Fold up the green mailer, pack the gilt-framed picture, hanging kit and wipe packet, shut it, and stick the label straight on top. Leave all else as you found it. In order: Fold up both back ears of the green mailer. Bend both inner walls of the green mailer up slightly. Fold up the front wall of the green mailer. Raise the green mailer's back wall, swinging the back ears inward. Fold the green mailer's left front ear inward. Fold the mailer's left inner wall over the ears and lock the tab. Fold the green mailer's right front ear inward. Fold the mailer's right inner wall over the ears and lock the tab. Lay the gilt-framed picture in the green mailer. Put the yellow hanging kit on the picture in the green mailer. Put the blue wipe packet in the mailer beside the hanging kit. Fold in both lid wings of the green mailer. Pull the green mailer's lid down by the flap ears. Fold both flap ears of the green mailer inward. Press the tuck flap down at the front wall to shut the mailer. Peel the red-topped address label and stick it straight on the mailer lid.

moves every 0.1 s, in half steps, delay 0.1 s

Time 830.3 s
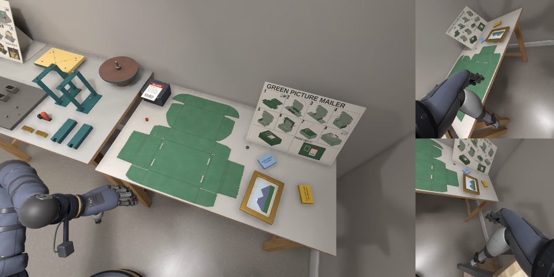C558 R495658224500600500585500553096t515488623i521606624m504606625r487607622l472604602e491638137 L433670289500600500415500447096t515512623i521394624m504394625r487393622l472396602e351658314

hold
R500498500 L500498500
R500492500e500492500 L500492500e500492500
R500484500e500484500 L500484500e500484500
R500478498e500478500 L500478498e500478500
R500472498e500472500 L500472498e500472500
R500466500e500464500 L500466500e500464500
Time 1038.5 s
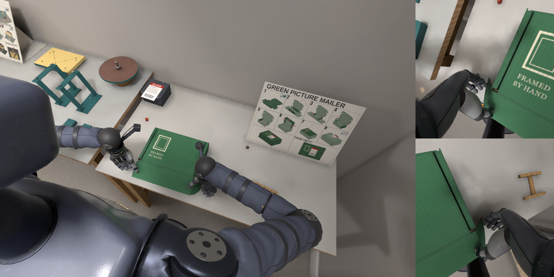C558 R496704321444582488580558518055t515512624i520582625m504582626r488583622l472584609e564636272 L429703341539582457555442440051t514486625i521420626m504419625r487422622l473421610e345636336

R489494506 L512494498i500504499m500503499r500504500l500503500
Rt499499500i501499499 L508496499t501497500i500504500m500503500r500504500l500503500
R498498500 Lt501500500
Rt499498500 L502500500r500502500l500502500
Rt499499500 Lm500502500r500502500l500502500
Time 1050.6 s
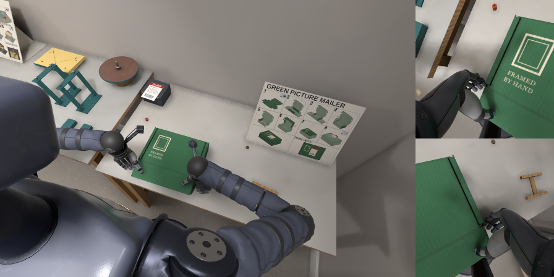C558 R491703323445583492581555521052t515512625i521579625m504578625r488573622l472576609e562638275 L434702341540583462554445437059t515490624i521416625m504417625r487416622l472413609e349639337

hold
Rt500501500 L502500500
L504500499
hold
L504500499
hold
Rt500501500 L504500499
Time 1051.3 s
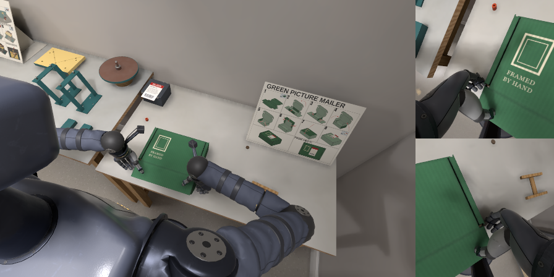C558 R491703323445583492581555521052t515512625i521579625m504578625r488573622l472576609e562638275 L434702341540583462555445437059t515490624i521415625m504417625r487416622l472413609e349639337

hold
Li500502500
hold
hold
L502500500
Li501502500
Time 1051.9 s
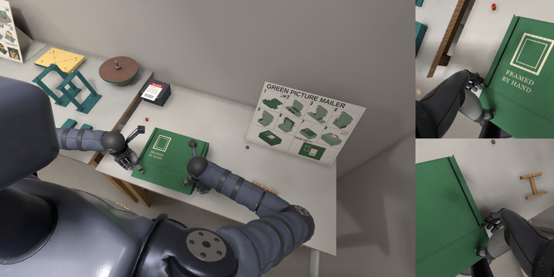C558 R491703323445583492581555521052t515512625i521579625m504578625r488573622l472576609e562638275 L435702340540583462555445437059t515490624i521415625m504417625r487416622l472413609e349639337

L502502500
hold
L502500500
L502500500t500500501
hold
L502500500
hold
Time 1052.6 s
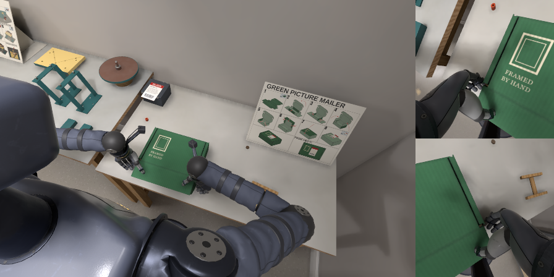C558 R491703323445583492581555521052t515512625i521579625m504578625r488573622l472576609e562638275 L435703340540583462555445437059t515491625i521416625m504417625r487416622l472413609e350640337

hold
R500502500500498500500
hold
R498500502500496500500
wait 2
R498502502500496500500
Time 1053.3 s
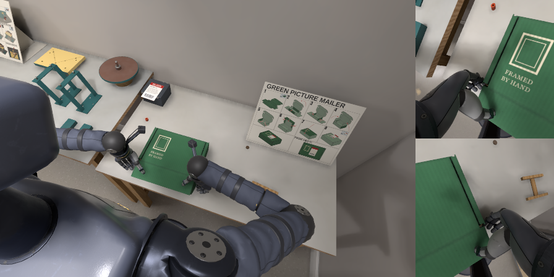C558 R491703323445583491580555523052t515512625i521580625m504578625r488573622l472576609e562638275 L435703340540583462555445437059t515491625i521416625m504417625r487416622l472413609e350640337

Li500502501
R498502502500496500500
Li500502500
Lt500499500i500500499r500502500l500503500
Lt500493499i500502499m500501500r500504500l500505500
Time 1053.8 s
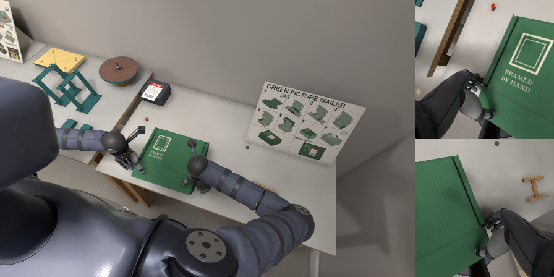C558 R491703323446583489580555524052t515512625i520580625m504578625r488573622l472576609e562638276 L435702340540583462555445437059t515491625i521416626m504417625r487416622l472413609e350640337

Li500502500m500502500
R498500500 Lt501493499i500504500m500503500r500504500l500503500
Li500505500m500503500r500504500l500503500
Lt500496500i500504500
R498502500502500500500 L500502500502500500500t500498500
Li501503500
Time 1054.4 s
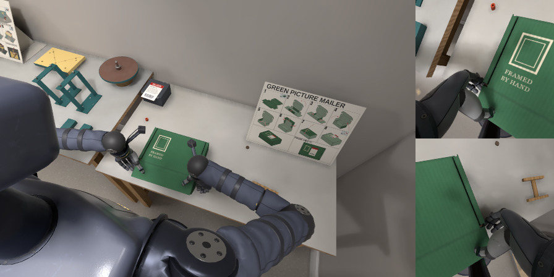C558 R491703323446583489580555524052t515512625i520580625m504578625r488573622l472576609e562638276 L435702340540583462554445437055t515487624i520415625m504420625r487422622l472421609e350640337

R498502500502500500500 L500502500502500500500t500498500i501502500
Lt500499500m500499500
R496502503502500500500 L500502500502500500500
R496502503504500499500
L500502500502500500500
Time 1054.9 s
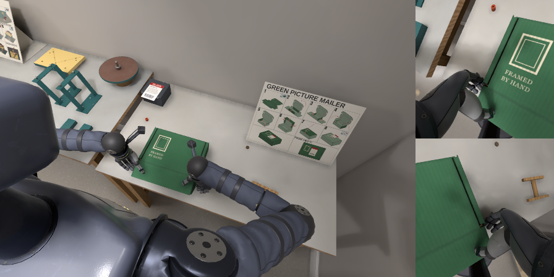C558 R491703323446584491580554525052t515512625i520580625m504578625r488573622l472576609e562638275 L435703340541584464554446436056t515489624i521416625m504420625r487423622l472421609e350640337

Li500501500
R496502503502498498500 L500502500502500500500
hold
R496502503502500500500 L500502500502500500500
hold
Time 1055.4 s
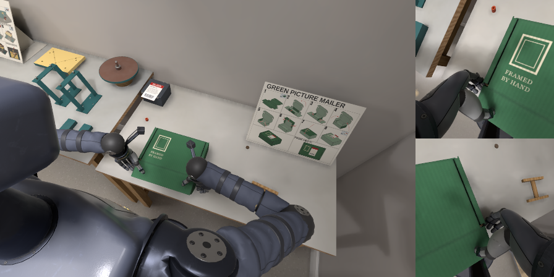C558 R491703324447584492580553526053t515511624i520580625m504578625r488573622l472576609e562638275 L435703340541584465554446435056t515489624i521416625m504419625r487423622l472421609e349640337

hold
L500502500498500498500t500499500
L500500500494500499500
R498502500498500500500 L498498500492502499500t500501500i500499500m500499500r500499500l500499500
L498498500494502497500t500503500i500498500m500497500r500497500l500497500
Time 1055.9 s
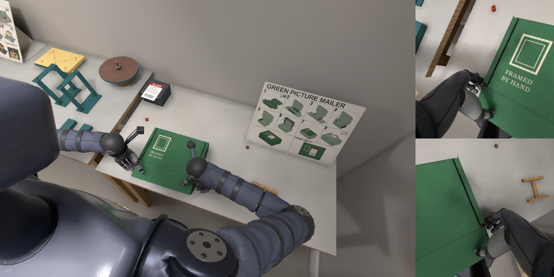C558 R491703324446584492580554526053t515511624i520580625m504578625r488573622l472576609e562638275 L435702340542583463554445436057t515489624i521415625m504419625r487423622l472421609e349639337

R498502500498498500500 L498498502494500497500t500504500i500497500m500496500r500496500l500496500
R498500500498498500500 L498498500492500499500
R500500500498500500500 L498496500492500499500
R500502500498500500500 L498496500494500497500i500499500
hold
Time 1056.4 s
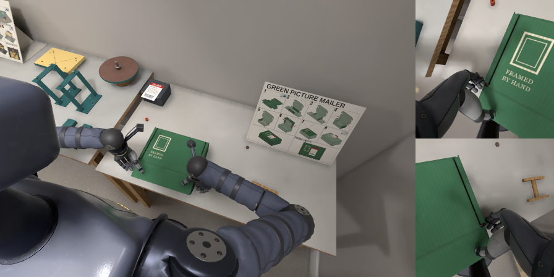C558 R491703324446583490580555525052t515512624i521580625m504578625r488573622l472576609e562638275 L435702340543580457553440440064t515492624i521411625m504416625r487419622l472417609e348638337

L500500500
Rt500501500 Li500501500
hold
hold
Li500502500
L502500500
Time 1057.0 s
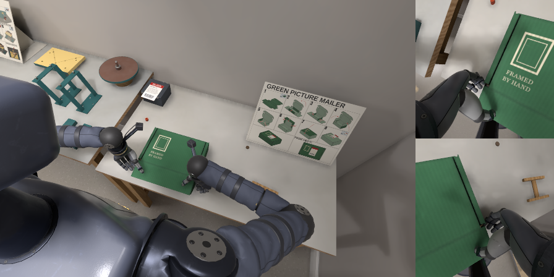C558 R491703324446583490580555525052t515511624i521579625m504578625r488573622l472576609e562638275 L435701340544579456552438441065t515493624i521411625m504415625r487419622l472417609e347638337

hold
L502500500
L502500500
hold
L502500500
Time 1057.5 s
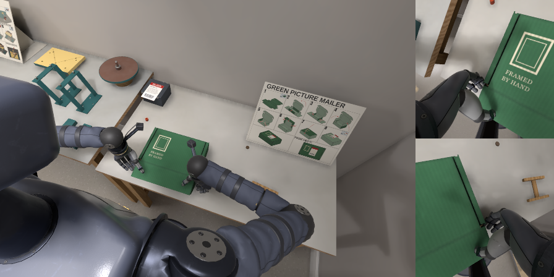C558 R491703324446583490580555525052t515511624i521579625m504578625r488573622l472576609e562638275 L435701340544579456552438441065t515493624i520411625m504415625r487419622l472417609e348638337

Li500502501
hold
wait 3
L500500500
Li500501499
L498500500
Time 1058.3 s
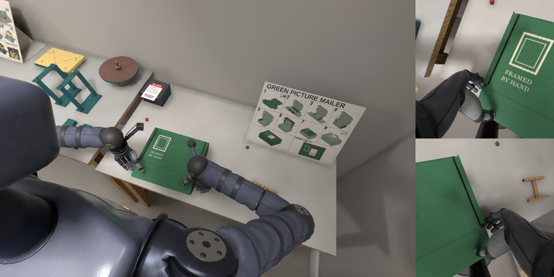C558 R491703324446583490580555525052t515511624i521579625m504578625r488573622l472576609e562638275 L435701340544579456552438441064t515493624i520412626m504415625r487419622l472417609e348638337

hold
hold
Li501501500
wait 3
R502500500
Li500501501
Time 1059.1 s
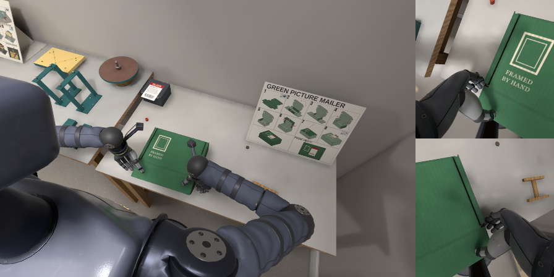C558 R491703323446583490580555525052t515511624i521579625m504578625r488573622l472576609e562638275 L435701340544579456552438441064t515493624i521412625m504415625r487419622l472417609e348638337

R500502500
R500502500502500500500 L500500500502500500500
R500502500504500497500
R500502500504500497500 L500502500504500499500
R500502500504500499500 L500502500504500497500
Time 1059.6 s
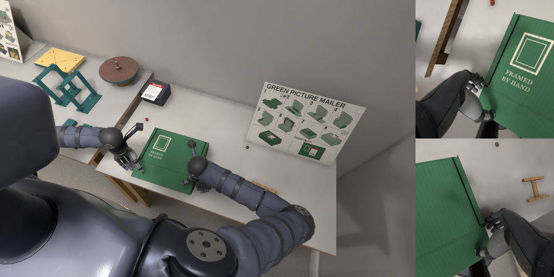C558 R491703324446584491580554526053t515511624i521579625m504578625r488573622l472576609e562638275 L435701340544579457552439440064t515493624i521412626m504415625r487419622l472417609e348638337

R500502500506500499500 L500502500504500497500
R500502500506500497500 L500500500506500499500i500500499
R498502498504500497500 L502500500506500499500
R498504500504500497500
L500502500502500498500
